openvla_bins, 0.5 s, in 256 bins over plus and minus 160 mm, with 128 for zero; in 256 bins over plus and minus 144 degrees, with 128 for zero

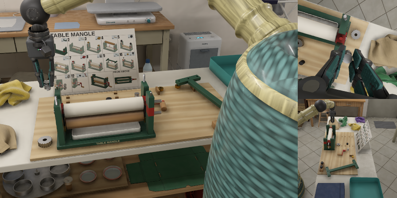R -349 -67 1042, -2 87 49, -97 10 -21, 20. Base. Camera 706, 2 -87 -49

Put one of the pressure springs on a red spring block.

151 139 120 128 128 128 36 128 128 128
